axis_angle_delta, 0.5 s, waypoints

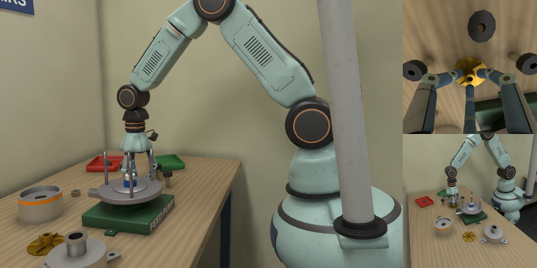R 450 -28 27, -1 0 -100, -72 69 0, 31, tips 0 -24 146, 20 11 146, -21 12 146. Base. Camera 26 799 356, 25 -95 -20, -97 -26 0

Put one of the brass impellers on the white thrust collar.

position: 0.0 0.0 -0.6; rotation: -0.06 -0.75 -0.66 0.1; gripper: 1.9; thumb: 0.0 0.7 0.0; index: -0.5 -0.3 0.0; middle: 0.6 -0.4 0.0
base: 0.0 0.0 0.0
